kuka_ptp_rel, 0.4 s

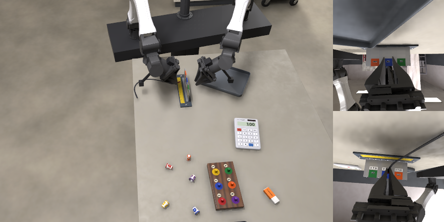R joints 0 24 106 37 41 -73, 448 -200 53, 14 75 -64, -98 19 0, 5. L joints 33 55 58 36 41 -47, 474 -101 53, -14 -81 -56, 99 -12 -7, 20. Camera 1377 -497 1075, -60 17 -78, 26 96 0

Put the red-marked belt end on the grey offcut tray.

R: PTP_REL {A1 2.25, A2 1.64, A3 -1.64, A4 -1.01, A5 0.66, A6 1.33}
R: GRIP(0.0)
L: PTP_REL {A1 1.37, A2 -0.13, A3 2.44, A4 -4.12, A5 0.13, A6 -0.51}
